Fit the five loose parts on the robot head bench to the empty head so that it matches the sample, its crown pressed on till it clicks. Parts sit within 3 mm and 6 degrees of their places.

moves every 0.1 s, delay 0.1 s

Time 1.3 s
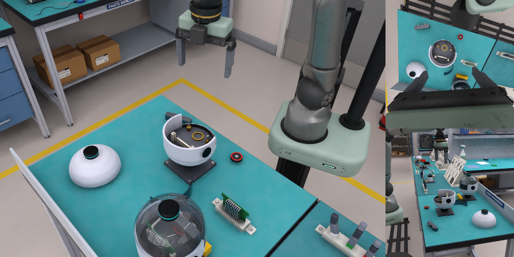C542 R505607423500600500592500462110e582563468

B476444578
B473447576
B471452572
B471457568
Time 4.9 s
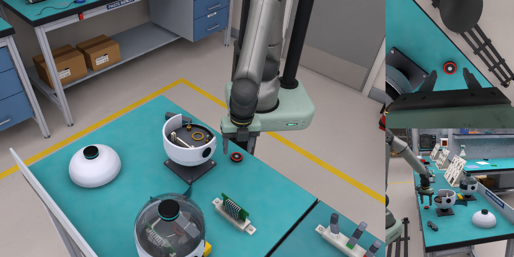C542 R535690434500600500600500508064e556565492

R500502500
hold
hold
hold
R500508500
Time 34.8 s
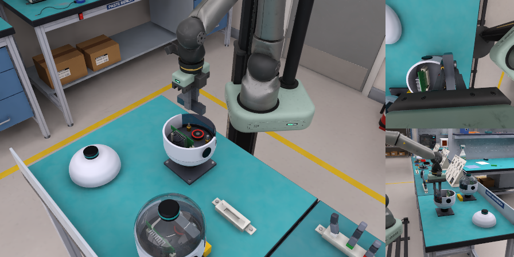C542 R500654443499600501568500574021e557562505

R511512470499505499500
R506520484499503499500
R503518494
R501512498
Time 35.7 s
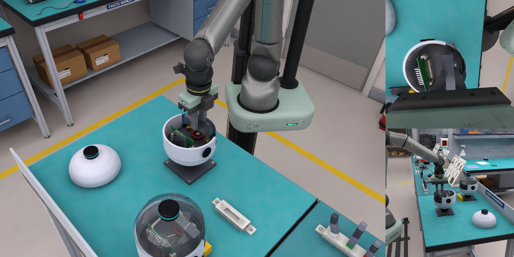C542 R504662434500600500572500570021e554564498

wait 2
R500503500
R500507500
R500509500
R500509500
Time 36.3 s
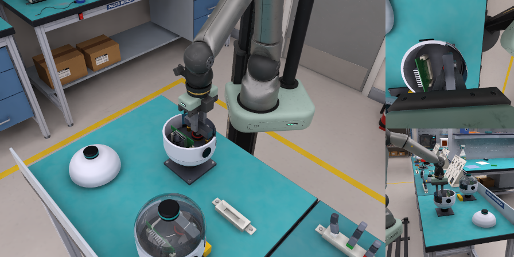C542 R504665434500600500572500570021e553564497

R500508500
R500508500
R500505500
hold
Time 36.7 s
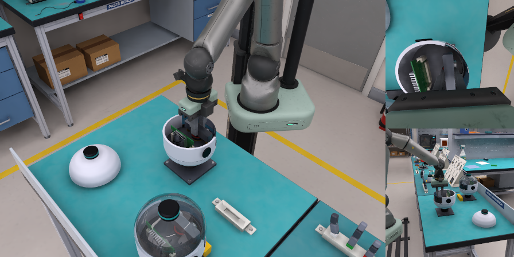C542 R504667434500600500572500570021e553564496

hold
R500502500500501500513
hold
hold
hold
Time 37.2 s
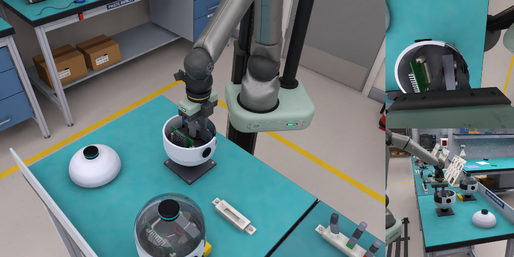C542 R504668434500600500572500569034e553564495

hold
hold
R500493500
R500485500
R499477500
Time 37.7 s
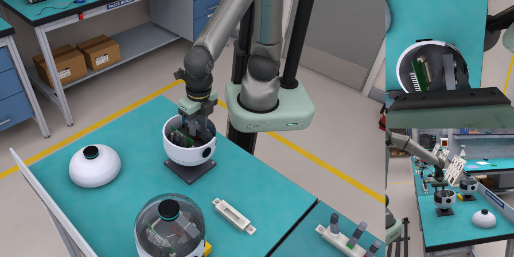C542 R504665434500600500572500569034e553564497

R496473499
R485477498
R470484496500500500536
R458494494
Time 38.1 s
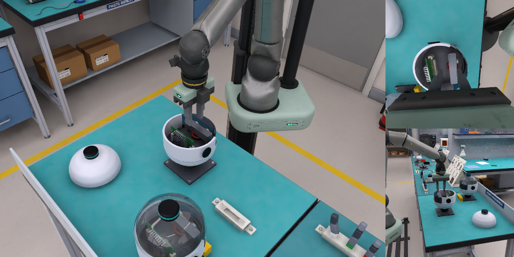C542 R496655433500600500572500569045e553564497

R452502493
R449506493
R449508493
R449509493
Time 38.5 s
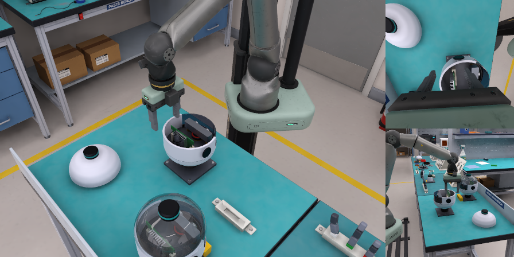C542 R475657430501600500572499569070e541569485

R449510493
R450510493
R450510492
R450510492
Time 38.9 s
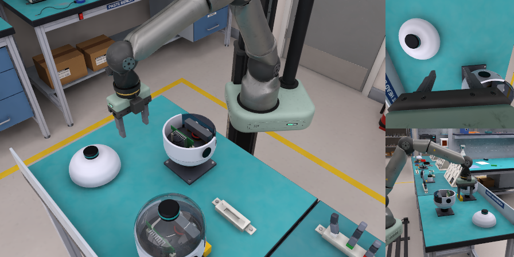C542 R452661427501600500572499569070e525579475

R450510493
R450511493
R453513493
R463517495
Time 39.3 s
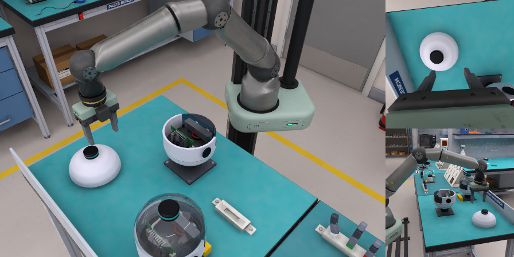C542 R430666424501600500572499569070e508594468

R475518497
R488514498
R496509499
R500505500
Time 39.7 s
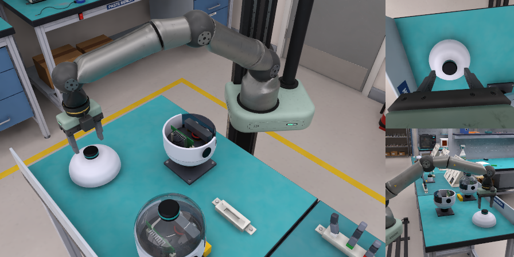C542 R423672424500600500572500569070e502601466

hold
hold
hold
hold
R500506500
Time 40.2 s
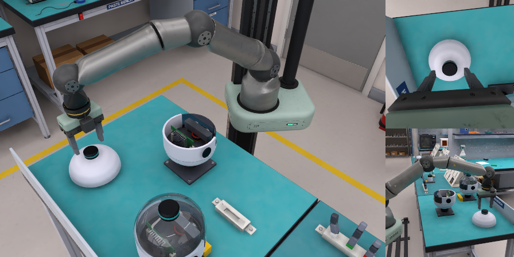C542 R423673424500600500572500569070e502601466

R500511500
R500515500
R501516500
R501513500
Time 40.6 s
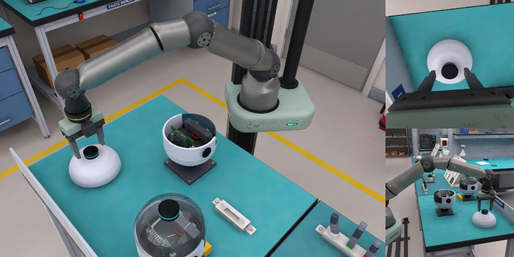C542 R423679424500600500572500569070e501602466

R500507499
R500503500
R500502500
hold
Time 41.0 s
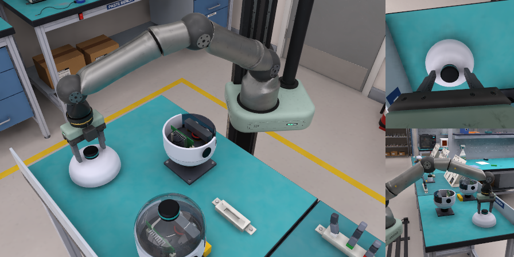C542 R423681424500600500572500569070e501603466

R500500500500500500460
R500500500500500500460
R500500500500500500460
R500500500500500500490
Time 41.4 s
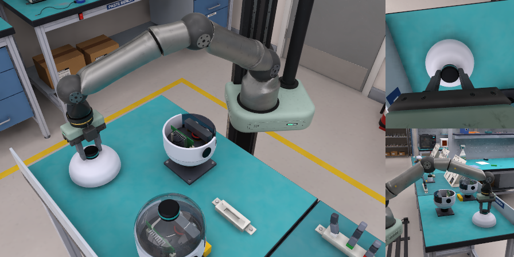C542 R423681424500600500572500569042e501603466

R500500500500500500490
R500500500500500500490
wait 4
R501494500
R503485500
R509473501
R516465501
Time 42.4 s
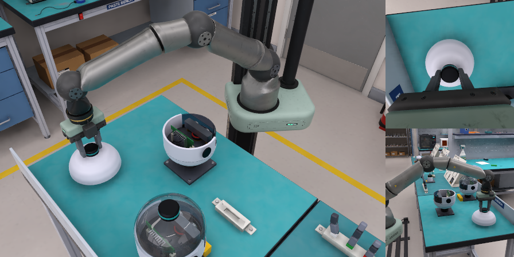C542 R425675424500600500572500569042e503599467

R525461502
R531460502
R534460502
R535462503
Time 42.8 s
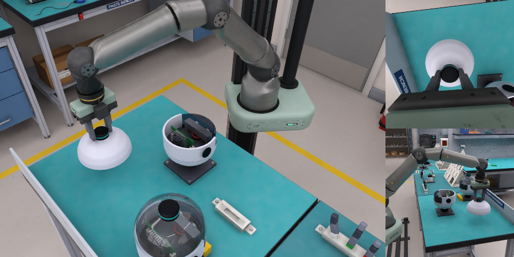C542 R438657424500600500572501569042e515587471

R536464503
R538465503
R540468502
R542471503
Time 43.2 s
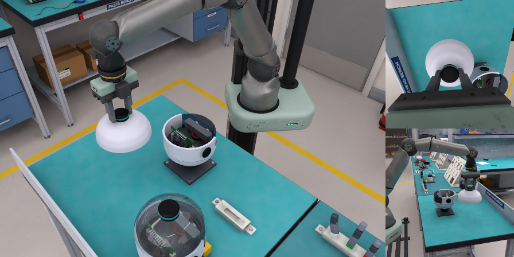C542 R455642425500600500572501569042e529576478

R545476503
R547481503
R549488503
R550494503
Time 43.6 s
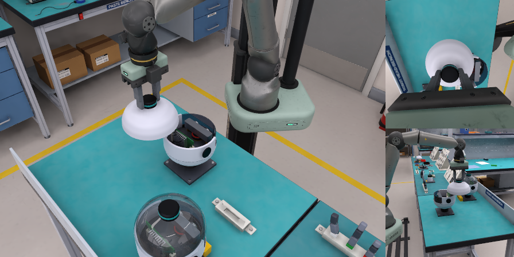C542 R476634427500600500572501569042e543568488

R549500504
R546505504
R535513502
R521518501
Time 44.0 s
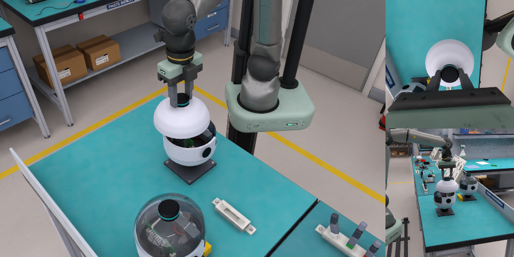C542 R495636428500600499572501569042e553564497

R509515501
R503508500
R500504499
R500502500
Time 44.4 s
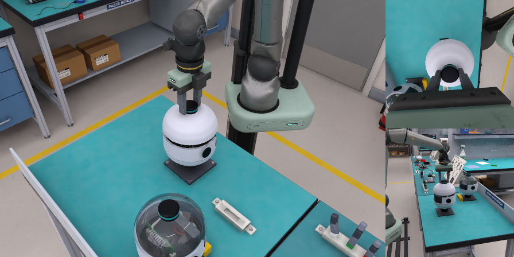C542 R498641428500600500572500569042e553564497

hold
R500500500
hold
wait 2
R500503501
